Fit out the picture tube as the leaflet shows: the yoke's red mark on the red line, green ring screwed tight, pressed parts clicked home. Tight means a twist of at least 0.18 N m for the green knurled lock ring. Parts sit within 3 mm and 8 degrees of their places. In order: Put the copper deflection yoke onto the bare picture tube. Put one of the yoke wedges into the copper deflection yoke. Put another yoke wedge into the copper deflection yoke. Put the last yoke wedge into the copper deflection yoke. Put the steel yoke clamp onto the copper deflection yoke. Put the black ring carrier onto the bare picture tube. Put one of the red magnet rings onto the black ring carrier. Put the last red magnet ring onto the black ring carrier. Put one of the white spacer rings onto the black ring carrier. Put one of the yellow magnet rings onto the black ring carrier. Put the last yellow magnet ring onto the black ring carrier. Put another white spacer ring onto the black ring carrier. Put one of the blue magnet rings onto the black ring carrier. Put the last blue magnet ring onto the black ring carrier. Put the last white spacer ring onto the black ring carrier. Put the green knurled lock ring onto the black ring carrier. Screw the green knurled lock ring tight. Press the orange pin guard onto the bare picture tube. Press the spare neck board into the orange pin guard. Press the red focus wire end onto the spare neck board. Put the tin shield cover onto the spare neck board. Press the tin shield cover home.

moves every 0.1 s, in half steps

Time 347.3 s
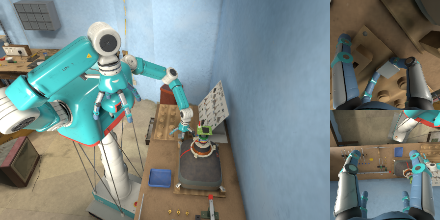C539 R469594372500600500581500559126t500427623i572500623m500572623r428500623e410574346 L535763500492600500491500400036t500525623i589500614m500475623r411500614e512671555

Lt500504500m500497500r499500499
Lt500505500m500495500
Lt500506501i504500497m500493501r497500497
Lt500506501i505500496m500493501r495500496
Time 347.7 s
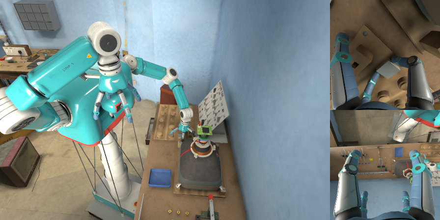C539 R469594372500600500581500559126t500427623i572500623m500572623r428500623e410574346 L535763500492600500491500400044t500529623i591500612m500471622r410500613e512671555

Lt500506501i505500496m500493501r495500496
Lt500505501m500494501r496500497
L500496500t500504501i502500498m500495501r497500498
L500482500
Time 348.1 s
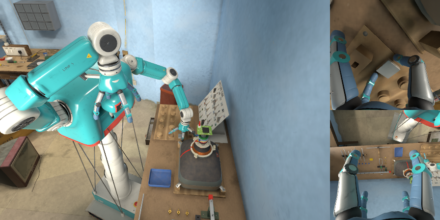C539 R469594372500600500581500559126t500427623i572500623m500572623r428500623e410574346 L535763500492600501491500400055t500534624i595500609m500466623r404500609e512670555

L500468500t500500499i501500499m500501500
L500462500t500494498i499500501m500509498r501500501
L499468502t500499500i501500500m500501500r500500499
L498480501t500496500i499500501m500505499r501500500
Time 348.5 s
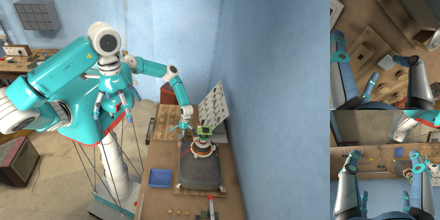C539 R469594372500600500581500559126t500427623i572500623m500572623r428500623e410574346 L535756500492600500491500400049t500531623i596500609m500470623r405500610e513667557

L500492500t500501501i501500499m500498501r499500499
hold
Li501500499r498500498
Lm500499500r497500497
hold
L498498501
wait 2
L498500501
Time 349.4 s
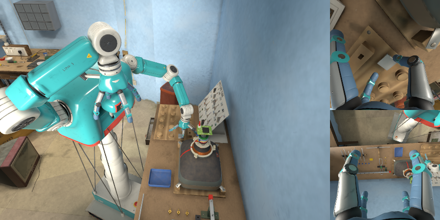C539 R469594372500600500581500559126t500427623i572500623m500572623r428500623e410574346 L535756500492600500491500400050t500532623i596500608m500468623r406500611e513666557

L498504501
L498508501
L499508502
L499508502
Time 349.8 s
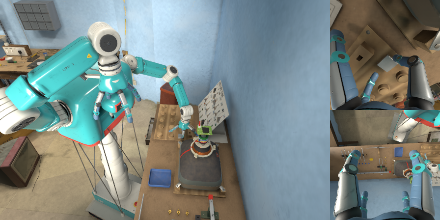C539 R469594372500600500581500559126t500427623i572500623m500572623r428500623e410574346 L535758501492600500491500400050t500532623i596500608m500468623r406500611e513667557

L498510501
L498510499
L500508500
L500508500
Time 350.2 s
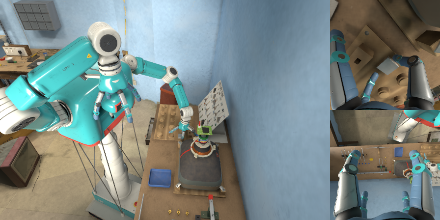C539 R469594372500600500581500559126t500427623i572500623m500572623r428500623e410574346 L536761500492600500491500400050t500532623i596500608m500468623r406500611e512669556

L498508501
L498508501
L498508501
L498508501
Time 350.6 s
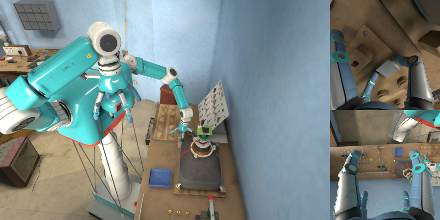C539 R469594372500600500581500559126t500427623i572500623m500572623r428500623e410574346 L535763500492600501491500400050t500532623i596500608m500468623r406500611e512670555

L500504500
L498498501
L500498500
L500498500
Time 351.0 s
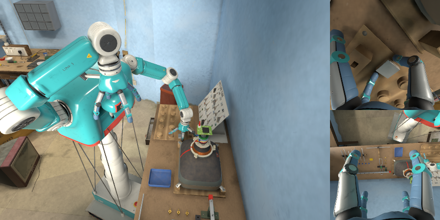C539 R469594372500600500581500559126t500427623i572500623m500572623r428500623e410574346 L535763500492600500491500400050t500532623i596500608m500468623r406500611e512670555

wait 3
Lt500497500m500503500r497500498
L500500500t500495500m500505500
Lt500495500
Lt500495500m500505500
Lt500495500m500505500
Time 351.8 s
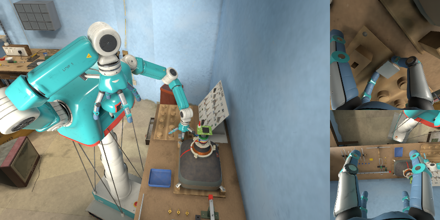C539 R469594372500600500581500559126t500427623i572500623m500572623r428500623e410574346 L535763500492600500491500400042t500527623i596500608m500472623r404500609e512671555

Lm500505500
Lt500497499m500503499
Lt500494497i497500502m500508497r503500503
L499496502t500491496i495500504m500512495r505500504
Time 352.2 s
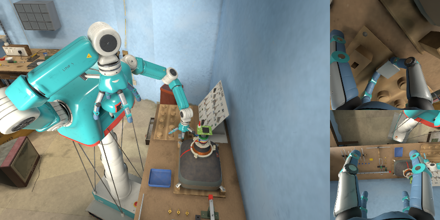C539 R469594372500600500581500559126t500427623i572500623m500572623r428500623e410574346 L535763500492600500491500400035t500524623i595500609m500475623r405500609e512671555

L498476501500504500500t500492497i495500504m500511496r505500504
L500450500500510500500i495500504m500511496r505500504
L501418498500520500500i495500504r505500504
L500394494499532498500i495500504r505500504
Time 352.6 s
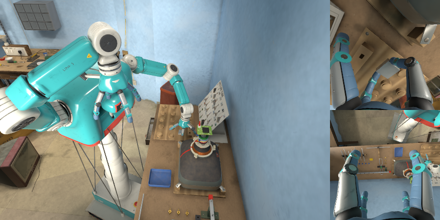C539 R469594372500600500581500559126t500427623i572500623m500572623r428500623e410574346 L536750500493600501479500402035t500524622i589500614m500476622r411500614e514665558

L506382482498540499500i494500504r506500504
L508378469498542501500i494500504r506500504
L511376462500542500500
L512378460500542500500i494500503r504500503
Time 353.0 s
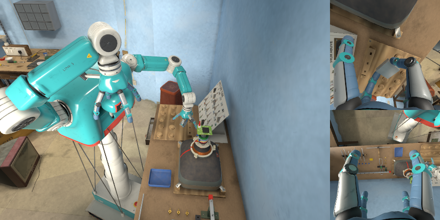C539 R469594372500600500581500559126t500427623i572500623m500572623r428500623e410574346 L538724493494600502449499414035t500524622i583500618m500476622r417500618e518651559

L512378458500542500500i494500503
L512378458500542500500
L512378458500542500500i496500502r498500499
L512378458500542500500i496500502
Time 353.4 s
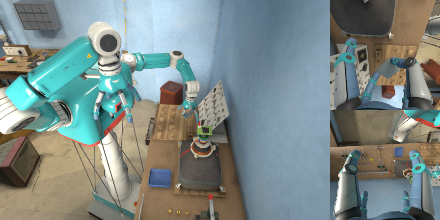C539 R469594372500600500581500559126t500427623i572500623m500572623r428500623e410574346 L540697484496600504424499435035t500524622i578500620m500476622r418500619e523639553

L514378457500542500500
L514380457500542500500
L515386448500544500500
L520398433500546500500
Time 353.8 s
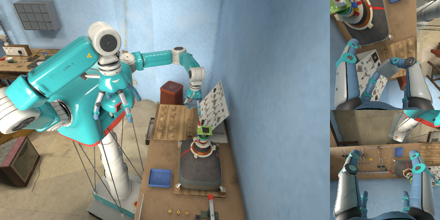C539 R469594372500600500581500559126t500427623i572500623m500572623r428500623e410574346 L544672473497600505407499463035t500524622i576500622m500476622r416500618e526628542

L526434409500546500500
L533470390500544500500
L536490383502542501500
L534496386502540499500
